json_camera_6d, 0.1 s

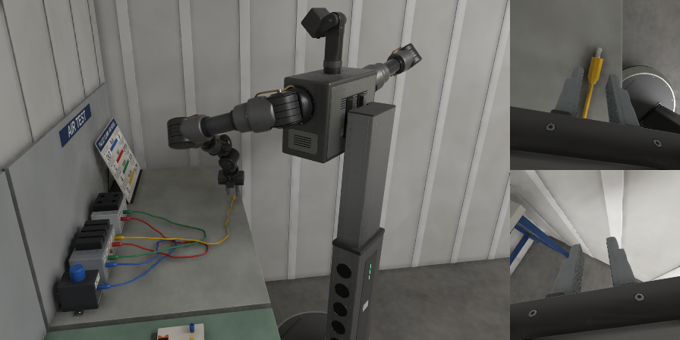R 349 -273 2099, -55 40 73, 69 -27 67, 28. L -100 100 1785, 3 70 71, 100 4 -8, 28. Base. Camera 1710, 0 -93 -38
{"right": {"position": [0.349, -0.273, 2.099], "rotation": [-0.466, -0.876, 0.123, 0.690, -0.274, 0.670], "gripper": 0.028}, "left": {"position": [-0.100, 0.100, 1.785], "rotation": [0.080, -0.711, 0.698, 0.996, 0.035, -0.078], "gripper": 0.028}, "base": [0.000, 0.000, 0.000]}

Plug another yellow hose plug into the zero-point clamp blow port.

{"right": {"position": [0.349, -0.272, 2.099], "rotation": [-0.467, -0.876, 0.123, 0.690, -0.274, 0.670], "gripper": 0.028}, "left": {"position": [-0.098, 0.115, 1.800], "rotation": [0.079, -0.713, 0.697, 0.996, 0.036, -0.076], "gripper": 0.028}, "base": [0.000, 0.000, 0.000]}
